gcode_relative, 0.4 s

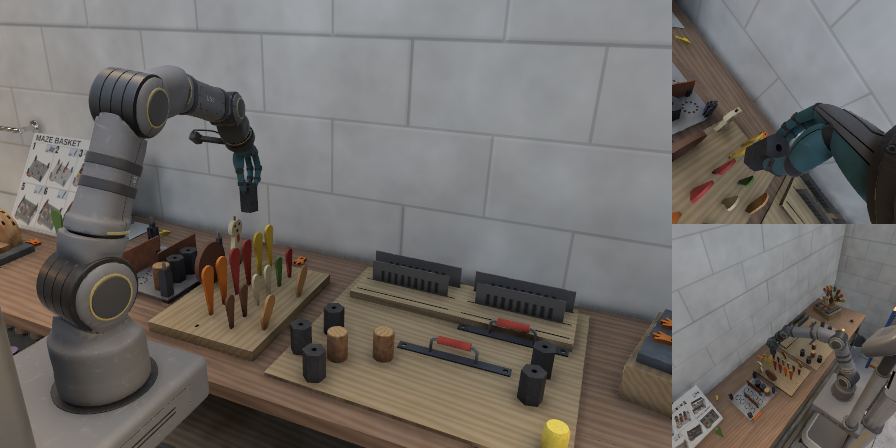R 578 78 274, 0 -1 -100, 99 15 0, 33, tips 12 14 105, 18 60 105, 4 60 105. Base. Camera -412 -593 657, 84 38 -38, 42 -91 1

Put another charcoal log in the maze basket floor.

G91 G1 X22.2 Y95.2 Z-1.1 A0.0 B-0.2 C6.0 S18.8
M100 (thumb) 1.3 0.0 0.0
